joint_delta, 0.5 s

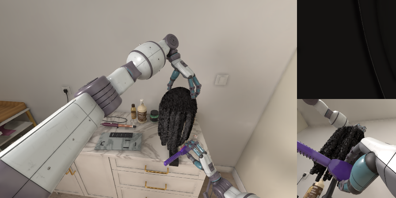R joints 35 43 -53 79 36 58 13, 698 -178 120, 75 66 -7, 5 5 100, 53, tips 21 20 153, 30 93 154, 5 94 154. L joints 100 3 -60 45 103 -101 -74, 783 -108 461, 1 1 -100, 52 86 1, 119, tips 21 15 150, 30 -126 155, 5 -130 154. Torso joints 544. Base. Head 6 29. Camera 148 9 751, 88 9 -48, 10 -100 0

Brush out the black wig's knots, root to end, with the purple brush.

R435593531615536442472485t504548485i500468490m501482495 L491510501518493522534489t500493502i499513503m500500500 T499 B500500500
